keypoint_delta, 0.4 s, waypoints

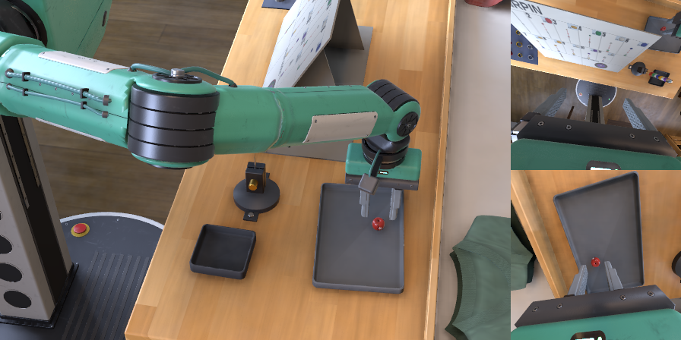R 166 1005 938, 1 100 0, -98 1 18, 33. L -29 682 1262, 0 100 0, -16 0 -99, 110. Camera 1901, -2 70 72, 100 3 0

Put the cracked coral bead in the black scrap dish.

R501528498499500501499500501 L500500500
